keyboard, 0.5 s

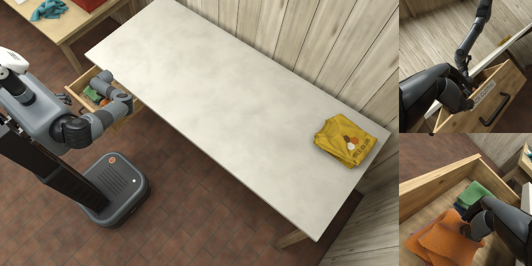R -633 1510 991, 19 97 -17, -83 25 51, 6, tips 17 38 122, 25 61 125, 6 60 125, -13 54 121. L -824 1419 889, 62 75 24, -70 67 -26, 32, tips 17 -22 123, 26 -70 125, 6 -71 125, -15 -71 121. Base. Camera 2230, -4 90 44, 100 4 0

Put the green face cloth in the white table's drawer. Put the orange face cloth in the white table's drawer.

R> f1 z34 thumb -1 -36 7 index 2 27 4 middle 0 20 2 ring -1 16 0
